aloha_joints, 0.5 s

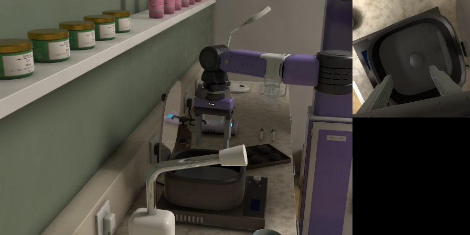R joints 37 89 90 80 93 91 70, 479 -583 205, 4 -1 -100, -14 -99 0, 75. Torso joints 513. Camera 1776 -414 717, -93 -20 -31, -21 98 0
[0.653, 1.557, 1.569, 1.399, 1.630, 1.581, 1.229, 0.68, 0.513]

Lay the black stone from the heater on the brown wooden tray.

[0.667, 1.502, 1.589, 1.342, 1.638, 1.543, 1.135, 0.71, 0.513]
